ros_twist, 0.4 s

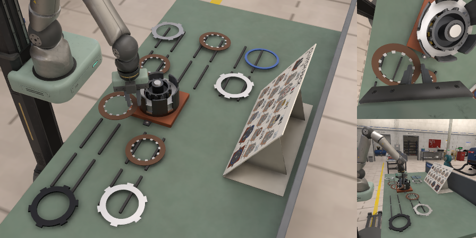R 436 -111 109, 3 1 -100, 87 49 3, 22. Base. Camera 1011 -1057 1178, -28 63 -73, 92 39 -1

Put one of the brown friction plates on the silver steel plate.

twist: {linear: {x: 0.104, y: 0.178, z: 0.068}, angular: {x: 0.03, y: -0.07, z: 0.00}}
gripper: {position: 0.014}
cmd_vel: {linear: {x: 0.000, y: 0.000}, angular: {z: 0.000}}
